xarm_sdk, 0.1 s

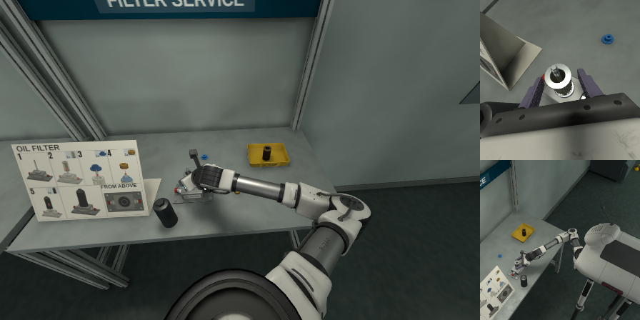R 731 154 108, 59 49 -64, 65 -76 1, 66. Base. Head -5 44. Camera 252 -7 659, 71 -6 -70, -9 -100 0
arm.set_servo_cartesian([731.2, 153.9, 108.0, 179.2, -49.9, 41.0])
arm.set_gripper_position(508)
base.move(0.0, 0.0, 0.0)
head.move(-5.1, 44.4)

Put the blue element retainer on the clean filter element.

arm.set_servo_cartesian([732.0, 154.0, 141.7, 179.1, -49.9, 41.1])
base.move(0.1, 0.0, 0.0)
head.move(-4.9, 44.4)
